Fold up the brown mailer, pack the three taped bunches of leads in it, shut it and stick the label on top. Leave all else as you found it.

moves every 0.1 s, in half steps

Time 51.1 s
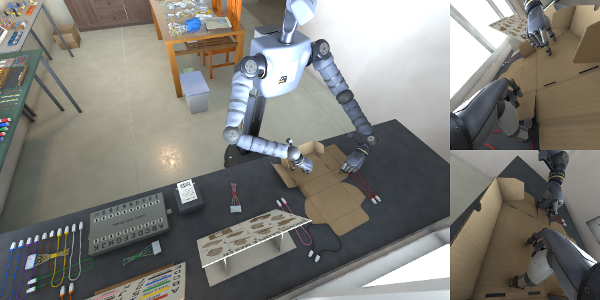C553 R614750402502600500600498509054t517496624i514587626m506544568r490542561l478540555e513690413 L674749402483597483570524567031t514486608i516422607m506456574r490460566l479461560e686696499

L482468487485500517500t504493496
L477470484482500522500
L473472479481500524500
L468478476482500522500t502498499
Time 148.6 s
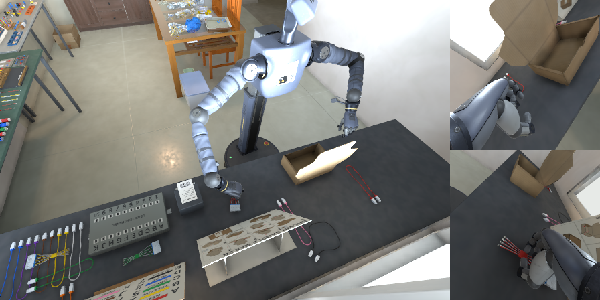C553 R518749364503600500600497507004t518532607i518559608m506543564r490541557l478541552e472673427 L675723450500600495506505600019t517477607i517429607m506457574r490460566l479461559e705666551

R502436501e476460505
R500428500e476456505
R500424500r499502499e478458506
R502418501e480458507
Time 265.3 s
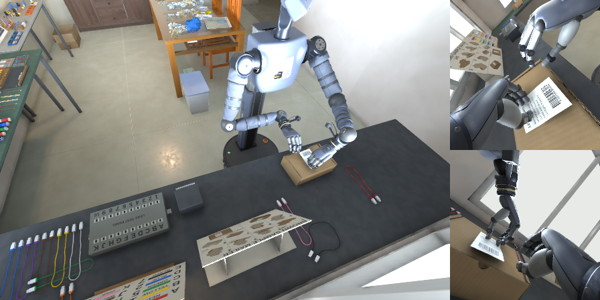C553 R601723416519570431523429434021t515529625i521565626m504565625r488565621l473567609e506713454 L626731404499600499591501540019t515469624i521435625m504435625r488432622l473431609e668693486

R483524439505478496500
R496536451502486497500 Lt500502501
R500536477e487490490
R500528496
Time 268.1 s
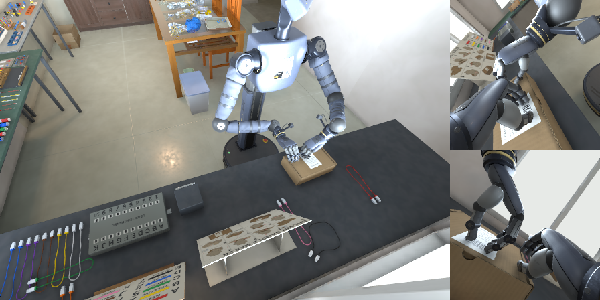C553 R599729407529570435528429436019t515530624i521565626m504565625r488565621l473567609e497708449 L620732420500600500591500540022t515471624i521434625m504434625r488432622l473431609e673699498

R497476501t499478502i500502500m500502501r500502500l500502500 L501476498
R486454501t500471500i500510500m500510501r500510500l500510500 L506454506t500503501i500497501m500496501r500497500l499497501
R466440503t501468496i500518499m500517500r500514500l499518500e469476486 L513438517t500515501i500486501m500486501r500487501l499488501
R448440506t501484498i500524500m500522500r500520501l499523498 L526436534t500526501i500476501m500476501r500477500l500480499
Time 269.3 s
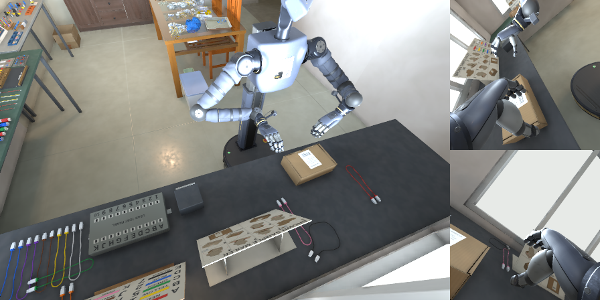C553 R569709410529571435528429435079t515500625i521594626m504594625r488595622l472595607e469687449 L638709444500600500591500540080t515501625i521406625m504406625r488405621l473407607e690692516

R480496502 L511496516
hold
hold
L501500498
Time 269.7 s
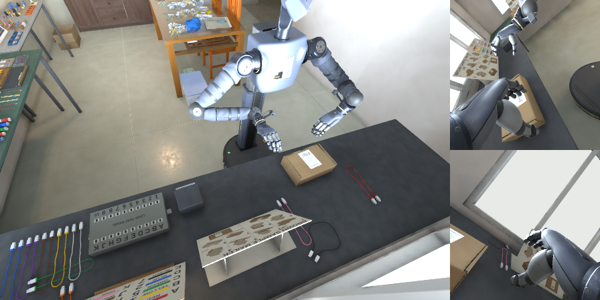C553 R568708409529571435528429435079t515500625i521594626m504594625r488595622l472595607e466684450 L639709445500600500592500540080t515501625i521406625m504406625r488405621l473407607e691691518

hold
hold
hold
hold
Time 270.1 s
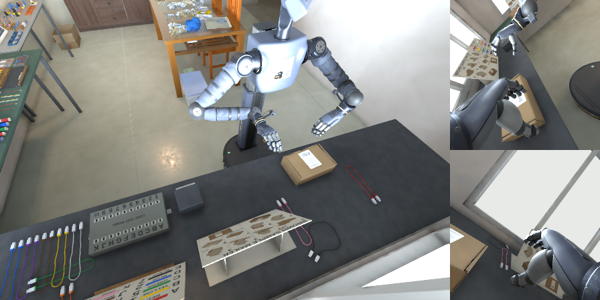C553 R568708410529571435528429435079t515500625i521594626m504594625r488595622l472595607e466684450 L639709445500600500591500540080t515501625i521406625m504406625r488405621l473407607e691691518

hold
hold
hold
hold
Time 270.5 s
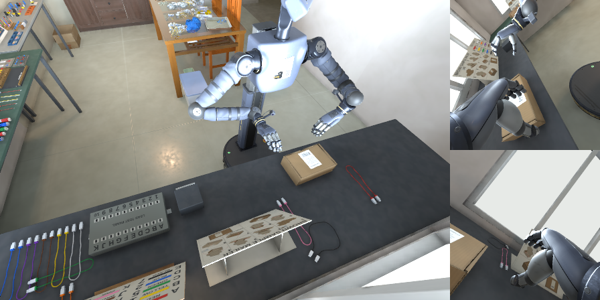C553 R568708410529571435528429435079t515500625i521594626m504594625r488595622l472595607e466684450 L639709445500600500591500540080t515501625i521406625m504406625r488405621l473407607e691691518

hold
hold
hold
hold
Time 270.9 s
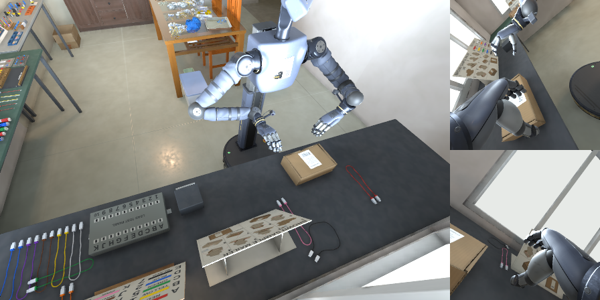C553 R568708410529571435528429435079t515500625i521594626m504594625r488595622l472595607e466684450 L639709445500600500592500540080t515501625i521406625m504406625r488405621l473407607e691691518

done
